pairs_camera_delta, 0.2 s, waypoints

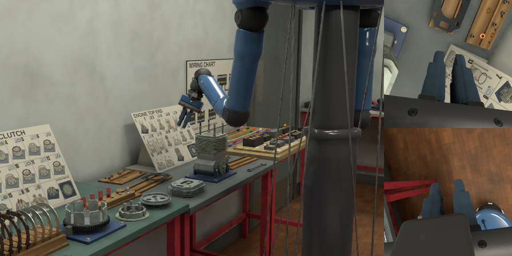R 730 -74 2162, 16 76 63, 80 28 -53, 17. L -43 -16 2100, -40 91 9, -90 -41 16, 13. Base. Camera 1349, 0 -99 -17

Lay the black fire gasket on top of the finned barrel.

R: position x=+0 y=+0 z=+0 | L: position x=-26 y=+29 z=+10 rotation rx=+4.7 ry=-15.1 rz=-6.1 | base forward=+0 left=+0 turn_left=+0.0
